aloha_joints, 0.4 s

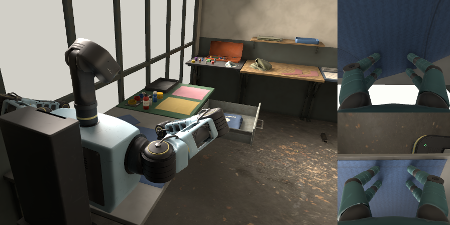R joints 98 19 -120 95 -84 62 67, 450 -54 757, 0 0 -100, -100 -9 0, 56, tips 19 -36 131, 19 35 131, -19 35 131, -19 -35 131. L joints 111 86 -132 87 92 -68 5, 397 539 756, 0 0 -100, -100 -9 0, 55, tips 19 36 131, 19 -36 131, -19 -36 131, -19 36 131. Torso joints 605. Base. Camera -461 -528 1512, 82 41 -40, 46 -89 3
[1.929, 1.504, -2.310, 1.518, 1.614, -1.192, 0.085, 0.49, 0.019, 0.036, 0.131, 0.019, -0.036, 0.131, -0.019, -0.036, 0.131, -0.019, 0.036, 0.131, 1.709, 0.340, -2.091, 1.650, -1.466, 1.087, 1.163, 0.50, 0.019, -0.036, 0.131, 0.019, 0.035, 0.131, -0.019, 0.035, 0.131, -0.019, -0.035, 0.131, 0.605, 0.000, 0.000, 0.000]

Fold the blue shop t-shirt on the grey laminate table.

[1.917, 1.493, -2.313, 1.506, 1.626, -1.179, 0.079, 0.51, 0.019, 0.037, 0.131, 0.019, -0.036, 0.131, -0.019, -0.036, 0.131, -0.019, 0.035, 0.131, 1.699, 0.334, -2.093, 1.637, -1.468, 1.083, 1.158, 0.51, 0.019, -0.036, 0.132, 0.019, 0.037, 0.132, -0.019, 0.036, 0.131, -0.019, -0.036, 0.131, 0.605, 0.000, 0.000, 0.000]
